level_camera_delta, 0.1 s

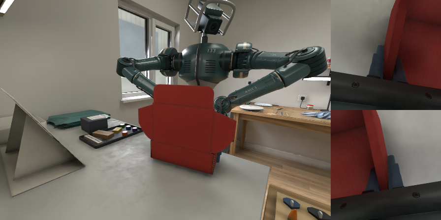R -16 299 616, -19 90 -39, -90 0 43, 9. L 190 297 515, -19 90 -40, -90 0 43, 9. Base. Camera 1127, 0 22 98, 100 -2 0

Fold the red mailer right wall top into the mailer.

R502500499499500500495 L502501502501499500495 B500500500
